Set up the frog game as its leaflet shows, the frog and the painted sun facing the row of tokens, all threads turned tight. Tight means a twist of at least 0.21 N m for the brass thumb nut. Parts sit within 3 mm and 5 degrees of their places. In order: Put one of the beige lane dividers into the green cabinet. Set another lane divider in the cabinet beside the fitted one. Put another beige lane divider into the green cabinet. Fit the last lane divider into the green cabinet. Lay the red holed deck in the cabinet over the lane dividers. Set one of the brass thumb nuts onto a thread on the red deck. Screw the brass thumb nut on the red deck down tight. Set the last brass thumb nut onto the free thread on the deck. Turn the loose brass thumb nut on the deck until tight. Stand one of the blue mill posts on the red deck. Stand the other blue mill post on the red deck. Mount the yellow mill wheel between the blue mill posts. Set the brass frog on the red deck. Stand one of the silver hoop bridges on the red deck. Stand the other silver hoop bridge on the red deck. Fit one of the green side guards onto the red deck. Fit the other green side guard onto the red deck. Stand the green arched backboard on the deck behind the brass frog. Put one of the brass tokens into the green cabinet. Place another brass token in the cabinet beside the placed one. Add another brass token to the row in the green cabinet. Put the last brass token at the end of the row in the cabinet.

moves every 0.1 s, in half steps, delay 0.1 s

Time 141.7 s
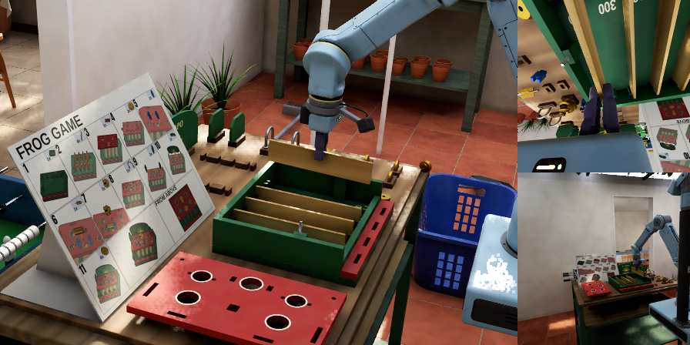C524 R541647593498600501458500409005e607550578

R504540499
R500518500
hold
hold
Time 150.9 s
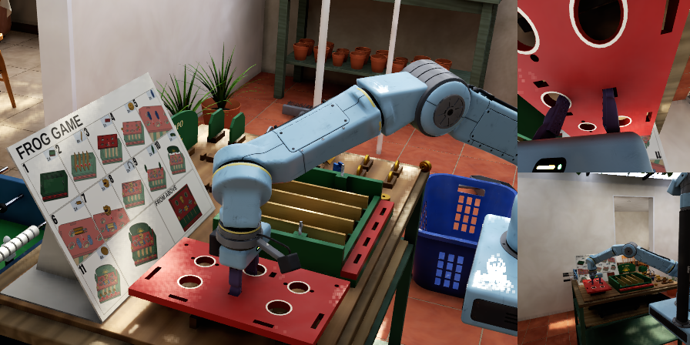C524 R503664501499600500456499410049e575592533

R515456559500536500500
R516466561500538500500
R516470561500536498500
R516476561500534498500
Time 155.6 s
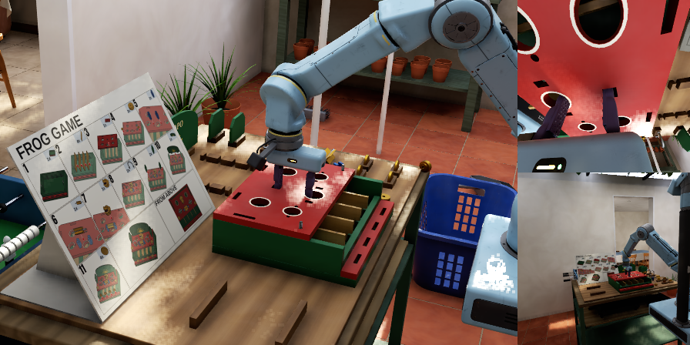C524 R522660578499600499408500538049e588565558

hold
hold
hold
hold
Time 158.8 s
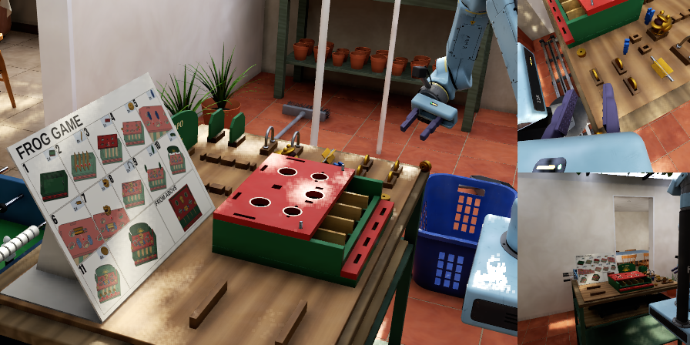C524 R597652650437546438426489567040e627560633

R567536560468504521500
R557544548468504521500
R545552536468502519500
R538560529471502517500
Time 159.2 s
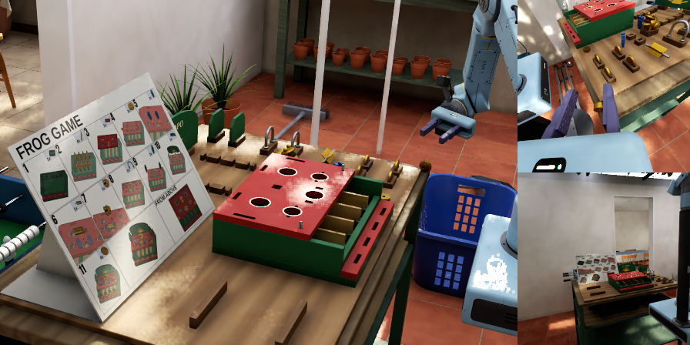C524 R611660662430519431429495571040e641577655

R520558513480500513500
R502548498486500510500
R489538490491500505500
R488530488495500503500
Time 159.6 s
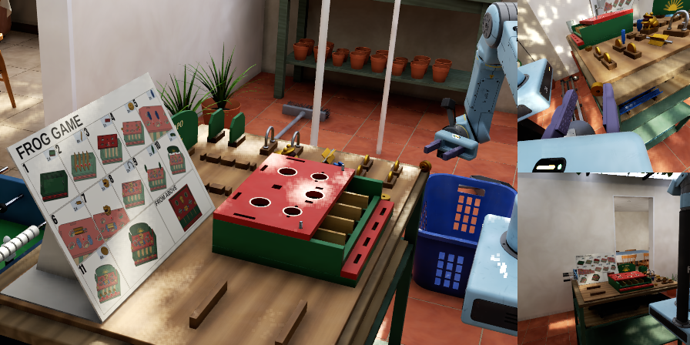C524 R614672664429502430430499571040e650595667

R491518490498500502500
hold
hold
hold
hold
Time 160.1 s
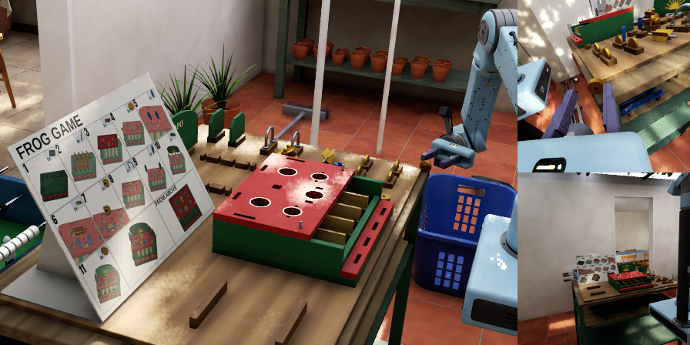C524 R612675663429500430430500571040e649599669

R493506493
R486512484
R485512481498498498500e474504500
R486506484
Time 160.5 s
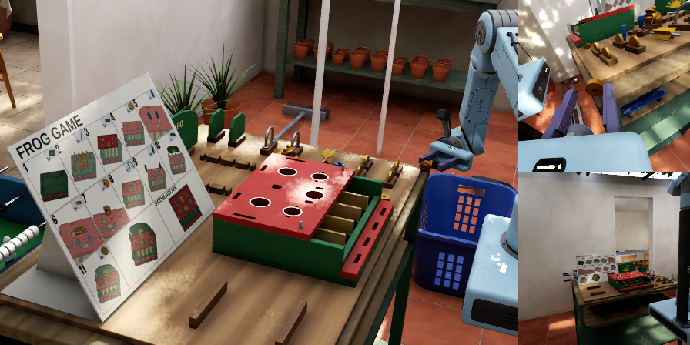C524 R611676661429500430430500571040e647600669

R488502488500500500500
R492502489
hold
R498500498
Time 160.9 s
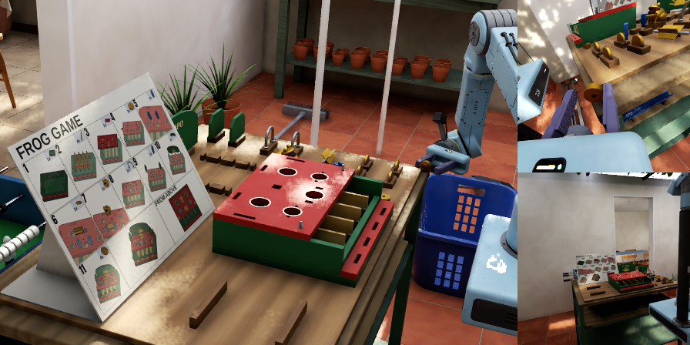C524 R608677658429500429429501571040e644600669

R500500498500500500460
hold
hold
hold
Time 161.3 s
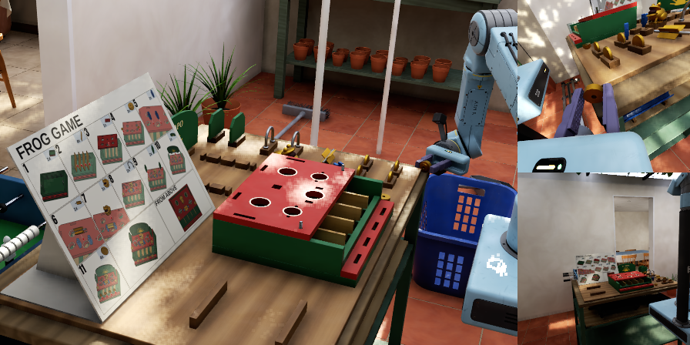C524 R608677658429500429429501571026e643600669

hold
hold
hold
hold
R500482500
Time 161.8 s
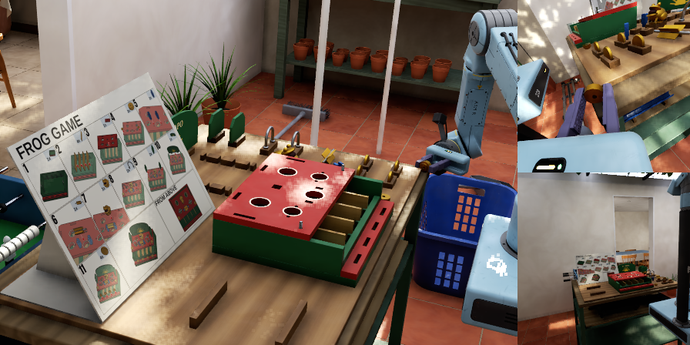C524 R608677658429500429429501571025e643600669

R498462500504500501500
R493452493514500500500
R486450484528498501500
R473446469550494502500
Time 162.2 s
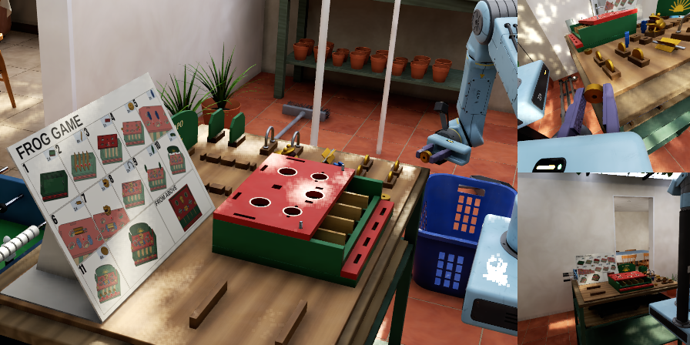C524 R607670657429505430429495571025e643593665

R462440457571490502500
R459438453579484501500
R459438453579476501500
R459442453577470502500
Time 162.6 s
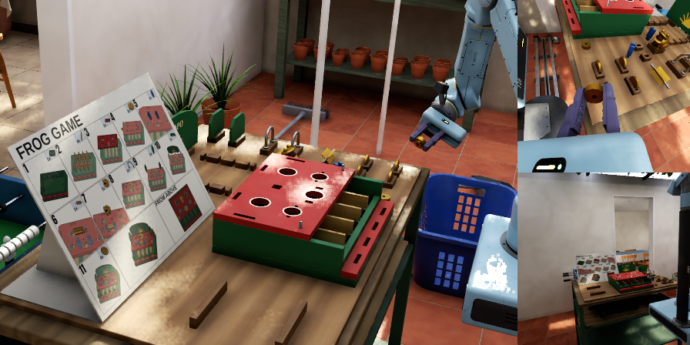C524 R601658649434535434425465556025e634568645

R460448449574464506500
R462460447569458509500
R460468445567452511500
R461476443561446512500
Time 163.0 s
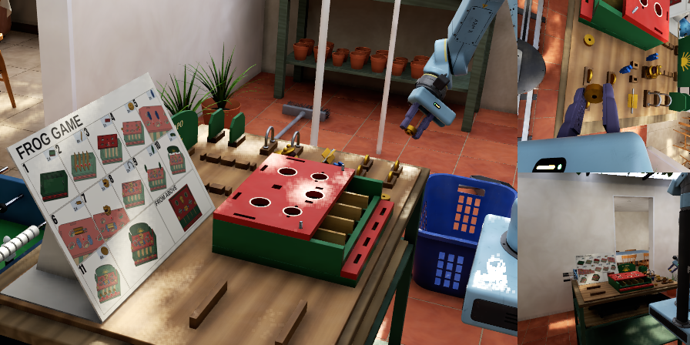C524 R591647636449569449420440500025e633549617

R463482441557442513500
R463490441552438515500
R463494441548436514500
R461496439546434514500
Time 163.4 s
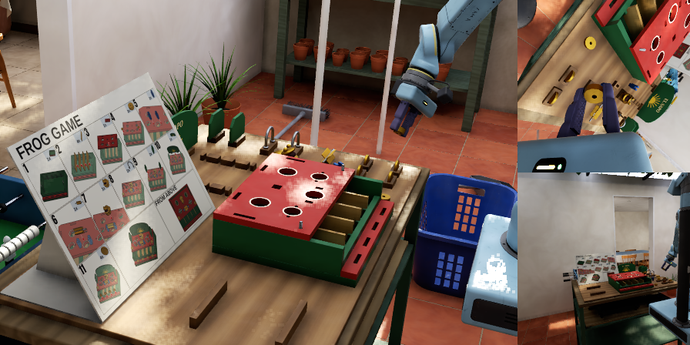C524 R582643623461583461440445442025e636543599

R463496439543432511500
R462494437541428509500
R461494439539428506500
R461494439537426506500
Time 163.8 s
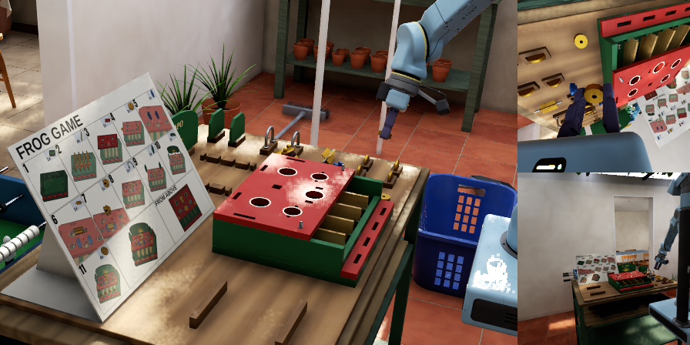C524 R574642609472592472485467407025e637540590

R463494439534426504500
R463496439530426501500
R463496439529424499500
R461496439527422498500
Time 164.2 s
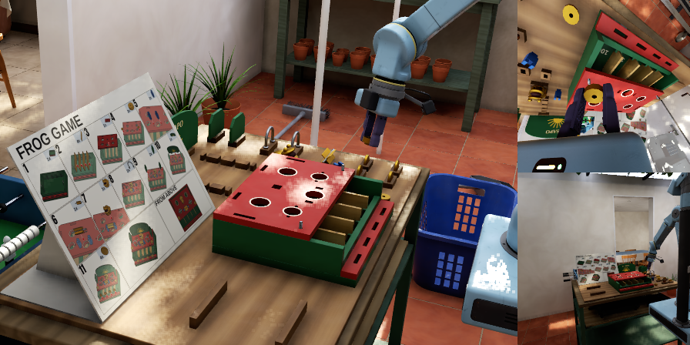C524 R566641596483597483540491409025e636540585

R459496439525422498500
R459498439521422495500
R460500437517420495500
R458502436513420496500
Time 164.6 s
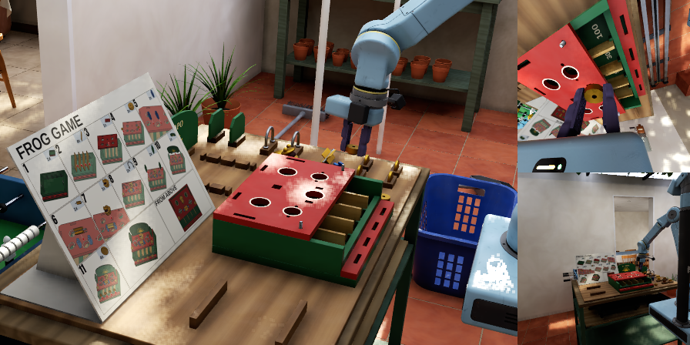C524 R557640582493600494585503448025e629542583

R456502436509418497500
R452504433506418499500
R452508433506418501500
R452508433504418501500
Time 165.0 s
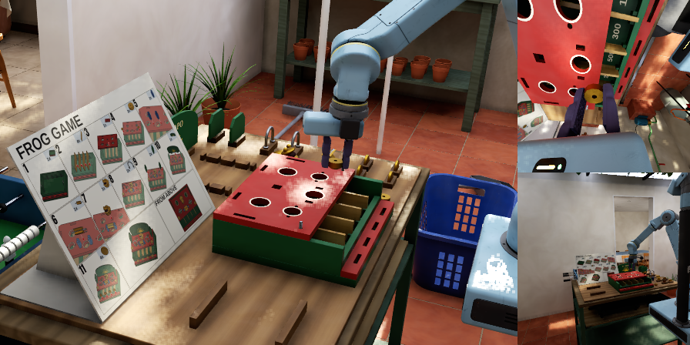C524 R548641567497600498600503507025e618545583

R452508433502416500500
R452508433502418500500
R454510434502420498500
R457516438502426498500
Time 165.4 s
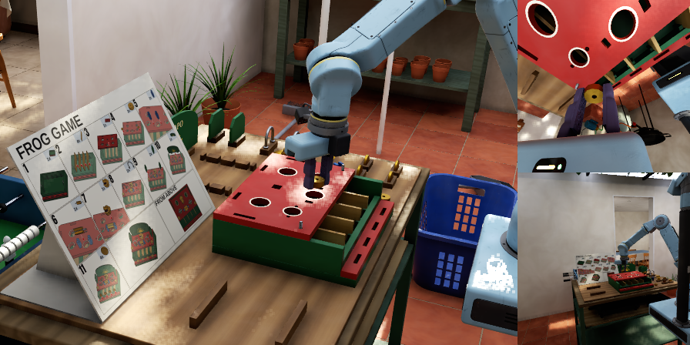C524 R538643555498600499581502559025e605551582

R462526445502436500500
R476534464500460500500
R489536482500484500500
R497524493500494500500
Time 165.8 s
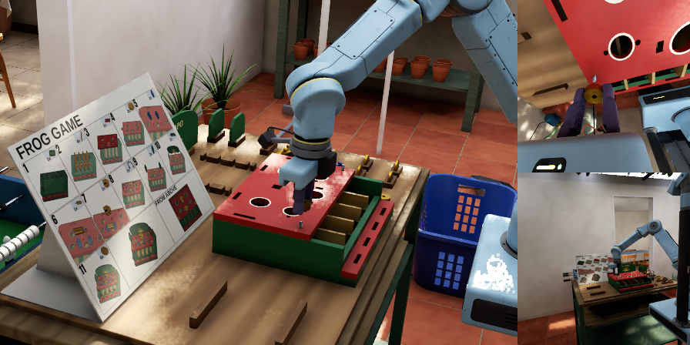C524 R530649543499600500546500589025e593559580

hold
R500500502
hold
R500500500
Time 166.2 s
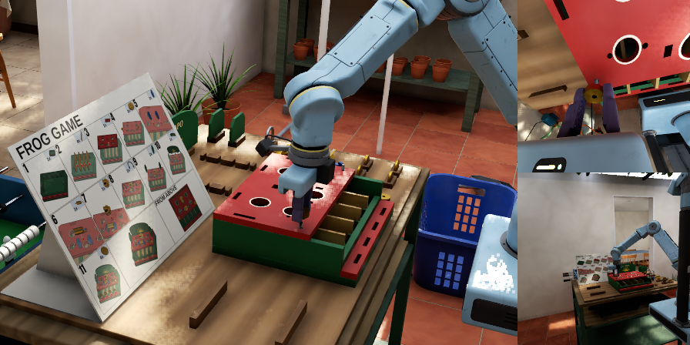C524 R530651542499600500544500590025e591560580

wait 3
R500506500
R500512500
R500514500500502500500
R500512500
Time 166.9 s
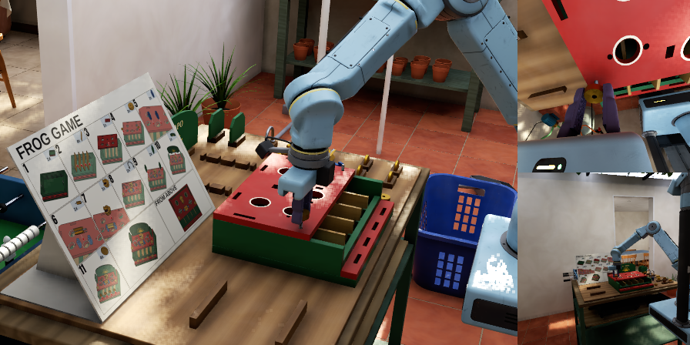C524 R530652542499600500545500590025e591561580

R500512500
R500514500
R500510500
hold
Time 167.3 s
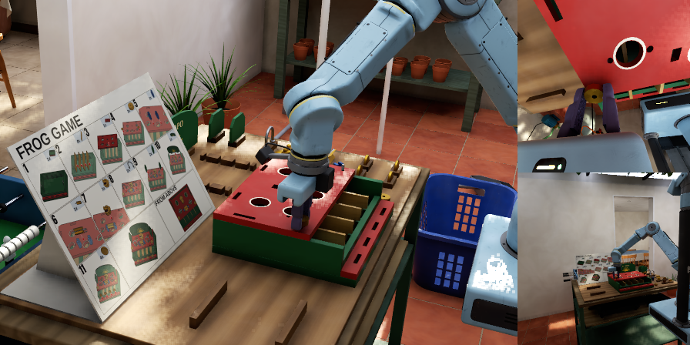C524 R530655542499600500545500589025e589562580

hold
R503502496500544502500
R507502495500590502500
R508500491500610502500
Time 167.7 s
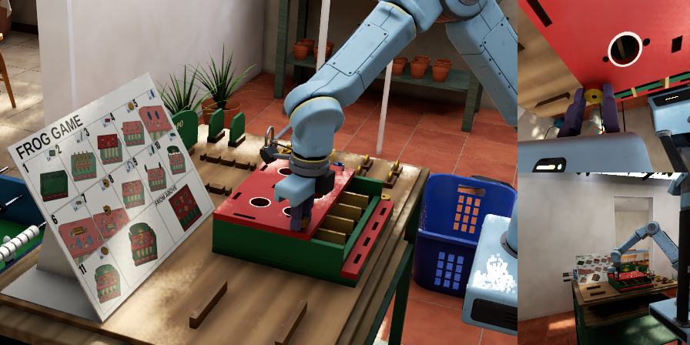C524 R531655542499600500564501577025e590561579

R506500491500610502500
R502500488500610502500
R500500488500608502500
R498500488500610502500e511494457
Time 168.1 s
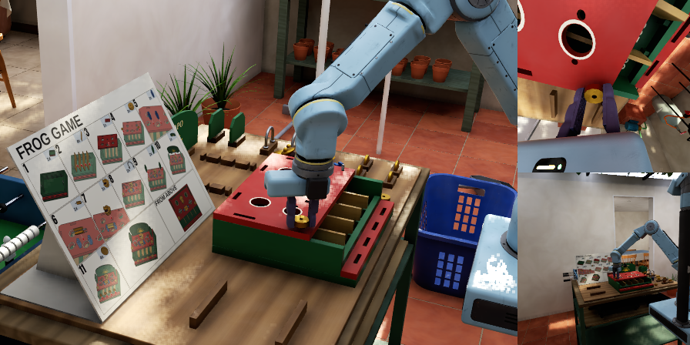C524 R532656540499600500600501506025e593559571

R496500489500612502500e509496457
R492500489500614502500e506500461
R489500490500614502500e506504461
R487500492500614502500
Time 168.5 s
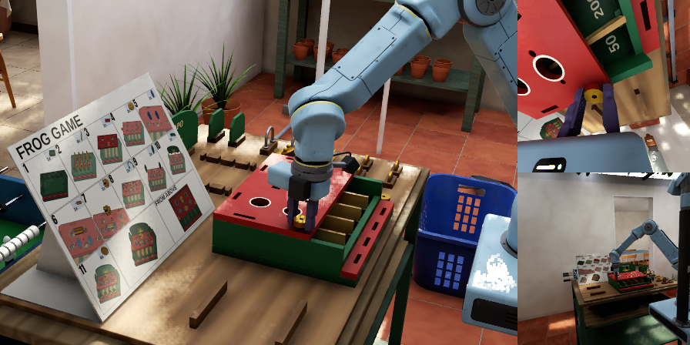C524 R531656537499600500570500429025e594559563

R487500496500614502500
R484500497500616502500
R484500499500614502500
R485500504500614502500
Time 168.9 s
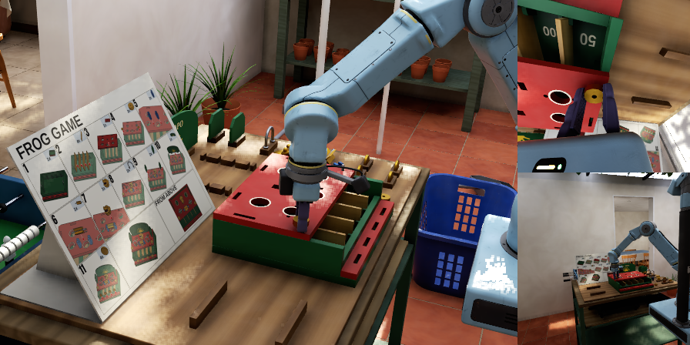C524 R529656536499600500503500400025e595560555

R485500506500612502500
R487500508500614502500
R488500510500616502500
R490500513500612502500
